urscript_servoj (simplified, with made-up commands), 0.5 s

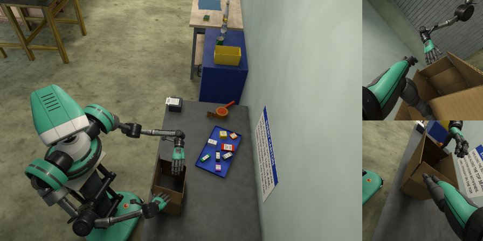R joints 49 15 -39 76 64 -89 -52, 504 -30 1030, 0 -11 -99, 1 99 -11, 28, tips 55 104 75, 27 144 97, 3 150 107, -18 145 97, -40 123 85. L joints 22 29 4 83 96 -84 -70, 501 228 1071, 19 -54 -82, -27 77 -58, 96, tips 15 37 106, 21 -130 107, 4 -130 109, -13 -131 104, -30 -124 85. Torso joints 402. Base. Camera 818 -487 2457, -24 60 -76, 91 41 3
right: servoj([0.8594, 0.2552, -0.6838, 1.3319, 1.1222, -1.5598, -0.9022])
right: rq_move(181)
right: set_thumb([0.055, 0.104, 0.075])
right: set_index([0.027, 0.144, 0.097])
right: set_middle([0.003, 0.150, 0.107])
right: set_ring([-0.018, 0.145, 0.097])
right: set_little([-0.040, 0.123, 0.085])
left: servoj([0.3788, 0.5116, 0.0694, 1.4479, 1.6765, -1.4647, -1.2291])
left: rq_move(0)
left: set_thumb([0.015, 0.037, 0.106])
left: set_index([0.021, -0.130, 0.107])
left: set_middle([0.004, -0.130, 0.109])
left: set_ring([-0.013, -0.131, 0.104])
left: set_little([-0.030, -0.124, 0.085])
set_torso([0.402])
set_base([0.000, 0.000, 0.0000])

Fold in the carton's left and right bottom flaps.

right: servoj([0.8358, 0.1948, -0.7373, 1.2921, 1.0764, -1.5034, -0.8953])
right: rq_move(173)
right: set_thumb([0.056, 0.104, 0.075])
right: set_index([0.027, 0.143, 0.096])
right: set_middle([0.009, 0.157, 0.095])
right: set_ring([-0.018, 0.144, 0.097])
left: servoj([0.3913, 0.4523, 0.0154, 1.3960, 1.6363, -1.4117, -1.2756])
left: set_thumb([0.015, 0.035, 0.107])
left: set_index([0.021, -0.130, 0.108])
left: set_ring([-0.012, -0.131, 0.104])
left: set_little([-0.031, -0.125, 0.083])
